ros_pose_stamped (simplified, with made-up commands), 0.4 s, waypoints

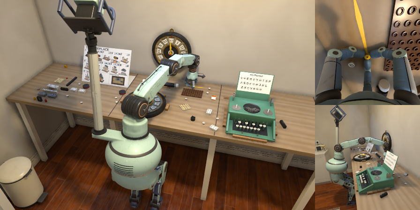R 632 -224 779, 1 0 -100, -82 57 -1, 15, tips 0 -16 132, 13 8 132, -13 8 132. Base. Camera -1045 -431 1858, 77 23 -60, 27 -96 -2
pose: {position: {x: 0.6325, y: -0.2243, z: 0.7790}, orientation: {x: -0.463, y: 0.886, z: -0.003, w: 0.004}}
gripper: {position: 0.0145}
thumb: {thumb_x: 0.0000, thumb_y: -0.0161, thumb_z: 0.1322}
index: {index_x: 0.0127, index_y: 0.0075, index_z: 0.1321}
middle: {middle_x: -0.0128, middle_y: 0.0077, middle_z: 0.1322}
base: {forward: 0.0000, left: 0.0000, turn_left: 0.000}

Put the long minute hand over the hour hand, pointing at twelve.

pose: {position: {x: 0.6324, y: -0.2243, z: 0.7792}, orientation: {x: -0.463, y: 0.886, z: -0.003, w: 0.004}}
gripper: {position: 0.0000}
thumb: {thumb_x: 0.0000, thumb_y: -0.0117, thumb_z: 0.1309}
index: {index_x: 0.0083, index_y: 0.0046, index_z: 0.1298}
middle: {middle_x: -0.0081, middle_y: 0.0046, middle_z: 0.1299}
